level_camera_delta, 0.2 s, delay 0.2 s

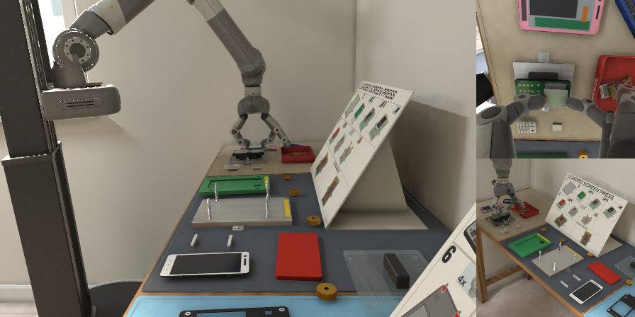R 45 273 1232, 0 100 0, 99 0 -10, 34, tips 0 -30 158, 30 111 168, 0 27 160, -30 111 167. Camera 326, -2 25 97, 100 6 0

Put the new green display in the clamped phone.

R501510505501499500485t500502499i500500500m500497499r500500500
